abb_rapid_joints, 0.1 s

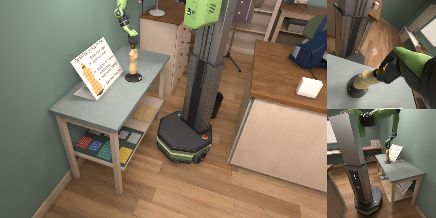R joints -58 134 102 42 37, 374 -293 1058, 2 1 -100, -31 95 1, 10, tips 13 30 124, 17 64 126, 7 45 69, -11 42 61. Torso joints 861. Base. Camera 1221 1092 1811, -50 -59 -64, -79 61 6
MoveAbsJ [-58.0,134.1,102.5,41.9,36.7], vmax, fine, tool0;
g_MoveTo 9.9;
Set_thumb [13.4,29.5,124.4];
Set_index [17.1,64.1,126.0];
Set_middle [6.7,44.7,69.1];
Set_ring [-10.7,42.3,61.0];
Set_torso [861.4];
Set_base [0.0,0.0,0.0];

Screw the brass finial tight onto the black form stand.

MoveAbsJ [-58.0,134.1,102.4,41.9,36.7], vmax, fine, tool0;
g_MoveTo 0.0;
Set_thumb [16.4,28.5,124.4];
Set_index [15.2,64.1,126.0];
Set_middle [6.7,44.7,68.3];
Set_ring [-10.7,42.3,60.3];
